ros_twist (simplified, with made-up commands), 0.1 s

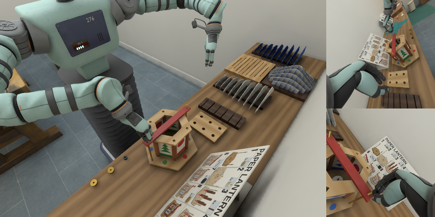R 502 -88 220, 0 1 -100, 98 18 0, 11, tips 13 27 104, 20 51 106, 5 49 106. L 458 328 291, 0 0 -100, -64 76 0, 13, tips 13 -27 104, 18 -52 106, 4 -52 105. Base. Camera 785 -233 689, -51 44 -74, 70 71 -7

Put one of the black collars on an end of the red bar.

right_twist: {linear: {x: 0.003, y: 0.004, z: 0.001}, angular: {x: 0.00, y: 0.00, z: 0.00}}
right_gripper: {position: 0.000}
right_thumb: {thumb_x: 0.000, thumb_y: 0.000, thumb_z: 0.000}
right_index: {index_x: 0.000, index_y: 0.000, index_z: 0.000}
right_middle: {middle_x: 0.000, middle_y: 0.000, middle_z: 0.000}
left_twist: {linear: {x: 0.000, y: 0.000, z: 0.000}, angular: {x: 0.00, y: 0.00, z: 0.00}}
left_gripper: {position: 0.013}
left_thumb: {thumb_x: 0.000, thumb_y: 0.000, thumb_z: 0.000}
left_index: {index_x: 0.000, index_y: 0.000, index_z: 0.000}
left_middle: {middle_x: 0.000, middle_y: 0.000, middle_z: 0.000}
cmd_vel: {linear: {x: 0.000, y: 0.000}, angular: {z: 0.00}}
